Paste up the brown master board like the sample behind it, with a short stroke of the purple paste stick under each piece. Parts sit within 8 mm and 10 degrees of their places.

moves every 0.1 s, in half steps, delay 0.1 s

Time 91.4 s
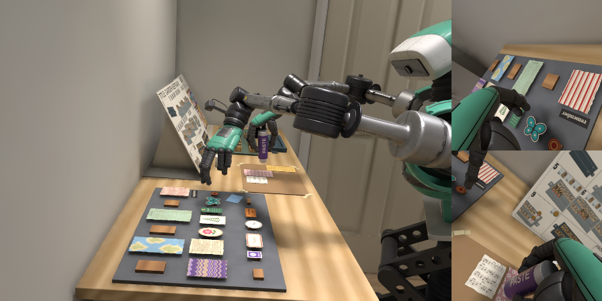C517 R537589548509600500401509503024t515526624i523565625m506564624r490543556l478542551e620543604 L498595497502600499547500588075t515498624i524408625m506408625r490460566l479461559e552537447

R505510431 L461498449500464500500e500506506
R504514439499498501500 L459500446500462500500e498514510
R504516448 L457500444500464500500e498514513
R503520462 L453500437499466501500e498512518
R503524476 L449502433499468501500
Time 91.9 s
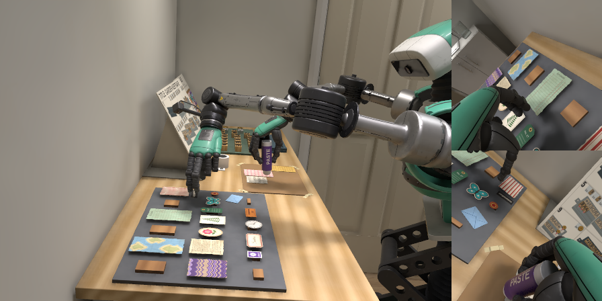C517 R538592533509600500400509501024t515526624i523565625m506564624r490543556l478542551e614543598 L488595484503600500517500598075t515498624i524408625m506408625r490460566l479461559e551539449

R502522487 L449504435501478501500
R502522496 L456508443500490500500
R501518499 L465510453
R501514499 L473514465
R500510500 L484516479
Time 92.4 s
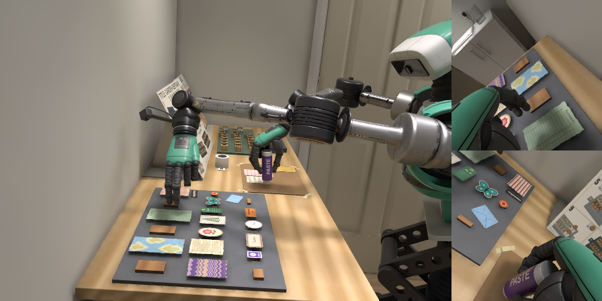C517 R538599529509600499400509501024t515526624i523565625m506564624r490543556l478542551e612546596 L475598467503600500500500600075t515498624i524408625m506408625r490460566l479461559e551545455

R500506500 L495516494
R501504501
R501504501
L500498500
hold
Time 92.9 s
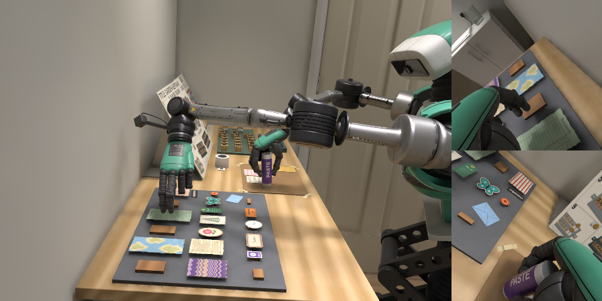C517 R538600529509600499400509501024t515526624i523565625m506564624r490543556l478542551e612546596 L474600465502600500501500600075t515498624i524408625m506408625r490460566l479461559e551546456

hold
hold
hold
R493502498 L501504501t500496500i500504500m500504500
R486502499 L501512501t500489501m500505500
R482500501 L500522500t500498500i500501500m500502500
